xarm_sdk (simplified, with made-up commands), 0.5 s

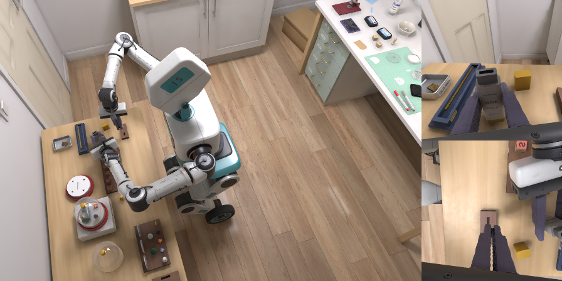R 370 -189 93, 0 0 -100, 99 -14 0, 5. L 501 -205 43, 25 -87 -42, -96 -28 0, 33. Base. Camera 251 839 1537, -18 -48 -86, -94 33 1
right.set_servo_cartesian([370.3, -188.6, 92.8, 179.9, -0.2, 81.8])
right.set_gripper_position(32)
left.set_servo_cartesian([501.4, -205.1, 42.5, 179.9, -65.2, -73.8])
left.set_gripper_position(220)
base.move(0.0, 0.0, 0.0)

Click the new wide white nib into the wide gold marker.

right.set_servo_cartesian([424.7, -186.1, 159.1, 180.0, 0.2, 47.1])
right.set_gripper_position(0)
left.set_servo_cartesian([501.5, -205.0, 42.5, 179.9, -65.2, -73.8])
left.set_gripper_position(154)
base.move(-0.1, 0.0, 0.0)
